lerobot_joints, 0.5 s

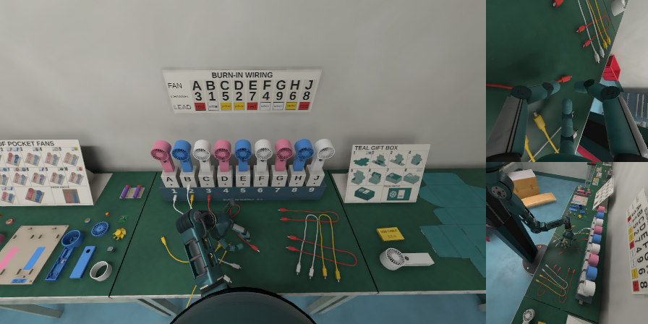R joints -27 9 98 -39 -92 168, 417 -1 57, -17 -72 -67, -92 -13 37, 28, tips 0 -22 152, 19 11 152, -20 11 152. Torso joints 689. Base. Head 0 46. Camera 111 0 785, 70 0 -72, 0 -100 0
{"j1.pos": -26.7, "j2.pos": 9.2, "j3.pos": 98.5, "j4.pos": -38.8, "j5.pos": -92.2, "j6.pos": 168.1, "grip.pos": 19, "thumb_x.pos": 0.0, "thumb_y.pos": -22.4, "thumb_z.pos": 152.2, "index_x.pos": 19.4, "index_y.pos": 11.2, "index_z.pos": 152.3, "middle_x.pos": -19.7, "middle_y.pos": 11.4, "middle_z.pos": 152.5, "t1.pos": 689.0, "forward.pos": 0.0, "left.pos": 0.0, "turn_left.pos": 0.0, "pan.pos": 0.1, "tilt.pos": 45.8}

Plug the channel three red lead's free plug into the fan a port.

{"j1.pos": -22.8, "j2.pos": 5.4, "j3.pos": 99.6, "j4.pos": -37.7, "j5.pos": -87.9, "j6.pos": 166.7, "grip.pos": 19, "thumb_x.pos": 0.0, "thumb_y.pos": -22.5, "thumb_z.pos": 152.2, "index_x.pos": 18.5, "index_y.pos": 11.1, "index_z.pos": 151.9, "middle_x.pos": -19.6, "middle_y.pos": 11.6, "middle_z.pos": 152.4, "t1.pos": 689.3, "forward.pos": 0.0, "left.pos": 0.0, "turn_left.pos": 0.0, "pan.pos": 0.1, "tilt.pos": 45.8}
